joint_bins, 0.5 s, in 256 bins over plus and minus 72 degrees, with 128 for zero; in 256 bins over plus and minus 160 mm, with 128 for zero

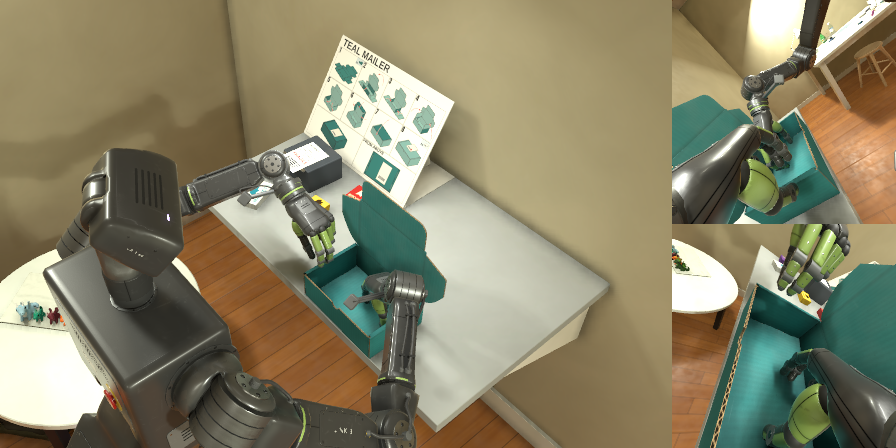R joints 43 17 -47 84 57 -69 -25, 509 -10 817, 0 1 -100, 39 92 1, 68, tips 15 4 124, 24 88 125, 6 87 125, -10 40 66, -21 39 59. L joints 40 39 -33 89 102 -78 -63, 465 141 901, 0 -34 -94, -1 94 -34, 29, tips 15 -25 124, 24 -69 125, 7 -68 125, -10 -42 62, -22 -39 56. Torso joints 414. Base. Camera -168 -710 2047, 45 55 -70, 77 -64 -1

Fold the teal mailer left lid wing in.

128 128 128 128 128 128 128 140 129 129 128 128 128 128 129 129 128 128 128 128 128 128 128 129 128 128 128 128 128 129 74 128 128 128 128 128 128 128 128 128 128 127 129 129 128 130 128 128 128 128
